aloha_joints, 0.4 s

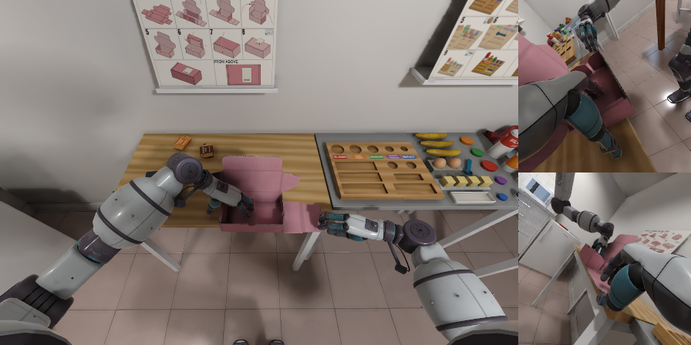R joints -7 35 4 104 114 -64 -96, 430 -240 19, 29 61 -74, 19 72 67, 30, tips 21 33 153, 30 83 154, 6 83 155. L joints 30 37 -35 111 68 -78 -50, 492 109 26, 0 4 -100, 2 100 4, 119, tips 21 14 152, 30 -129 154, 6 -130 155. Torso joints 546. Base. Head 0 52. Camera 131 0 719, 62 0 -79, 0 -100 0
[0.517, 0.653, -0.614, 1.938, 1.180, -1.367, -0.874, 1.00, 0.021, 0.014, 0.152, 0.030, -0.129, 0.154, 0.006, -0.130, 0.155, -0.123, 0.603, 0.065, 1.821, 1.998, -1.117, -1.671, 0.25, 0.021, 0.033, 0.153, 0.030, 0.083, 0.154, 0.006, 0.083, 0.155, 0.546, 0.000, 0.000, 0.000, 0.000, 0.907]

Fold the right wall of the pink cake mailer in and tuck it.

[0.533, 0.646, -0.639, 1.930, 1.145, -1.393, -0.852, 1.00, 0.021, 0.014, 0.151, 0.030, -0.129, 0.154, 0.006, -0.130, 0.156, -0.097, 0.596, 0.013, 1.878, 1.951, -1.059, -1.607, 0.25, 0.021, 0.033, 0.153, 0.030, 0.083, 0.155, 0.006, 0.083, 0.155, 0.545, 0.000, 0.000, 0.000, -0.002, 0.908]
